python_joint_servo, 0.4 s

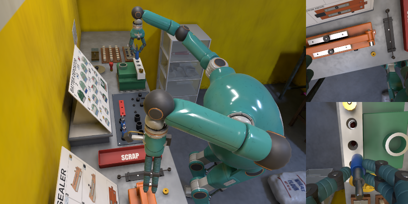R joints 120 82 -69 65 97 -111 -4, 561 -443 218, -1 0 -100, 96 29 -1, 15, tips 0 -17 145, 12 15 147, -12 15 147. L joints 40 132 1 86 -50 104 -81, 393 464 301, 0 0 -100, 0 -100 0, 126, tips 0 75 145, 12 -74 147, -12 -74 147. Torso joints 377. Base. Camera 397 858 862, 2 -78 -63, -99 -8 7
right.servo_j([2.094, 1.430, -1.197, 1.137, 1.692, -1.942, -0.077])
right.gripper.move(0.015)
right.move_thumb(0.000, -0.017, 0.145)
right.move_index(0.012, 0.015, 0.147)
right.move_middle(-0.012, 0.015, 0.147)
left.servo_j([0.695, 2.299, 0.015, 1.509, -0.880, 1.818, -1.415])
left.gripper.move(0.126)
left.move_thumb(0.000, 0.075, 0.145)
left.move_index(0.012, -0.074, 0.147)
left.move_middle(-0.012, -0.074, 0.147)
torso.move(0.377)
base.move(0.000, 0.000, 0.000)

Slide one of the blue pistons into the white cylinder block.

right.servo_j([2.053, 1.458, -1.198, 1.098, 1.669, -1.916, -0.145])
right.gripper.move(0.000)
right.move_thumb(0.000, -0.006, 0.141)
right.move_index(0.012, 0.006, 0.143)
right.move_middle(-0.012, 0.006, 0.143)
